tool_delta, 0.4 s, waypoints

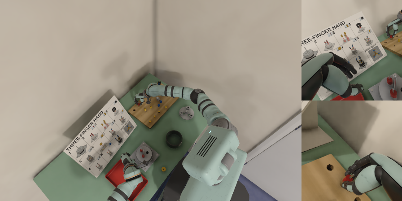R -103 1237 751, -9 98 -19, -90 0 43, 9, tips 13 28 104, 20 51 105, 5 50 105. L -126 1104 319, 20 91 36, 77 8 -63, 24, tips 13 -21 104, 18 -58 105, 4 -58 105. Base. Camera 2086, -1 85 53, 100 1 0

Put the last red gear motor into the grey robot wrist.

R508498479500500500491t501508498i499495498m500496499 L500500500500500500499t500500500i500500501m500500500
